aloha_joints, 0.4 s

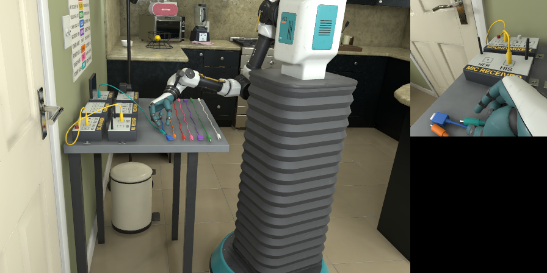R joints 4 13 103 49 -60 20, 489 -156 888, 6 73 -68, 100 -8 0, 9, tips 15 30 125, 15 64 125, 6 44 74, -10 40 64, -21 40 58. Torso joints 415. Base. Camera 954 1134 1338, -42 -84 -34, -90 43 6
[0.066, 0.229, 1.803, 0.847, -1.055, 0.341, 0.10, 0.015, 0.030, 0.125, 0.015, 0.064, 0.125, 0.006, 0.044, 0.074, -0.010, 0.040, 0.064, -0.021, 0.040, 0.058, 0.415, 0.000, 0.000, 0.000]

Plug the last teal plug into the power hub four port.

[0.081, 0.232, 1.780, 0.875, -1.067, 0.309, 0.11, 0.015, 0.029, 0.124, 0.015, 0.065, 0.125, 0.006, 0.043, 0.074, -0.010, 0.041, 0.066, -0.021, 0.040, 0.060, 0.415, 0.000, 0.000, 0.000]
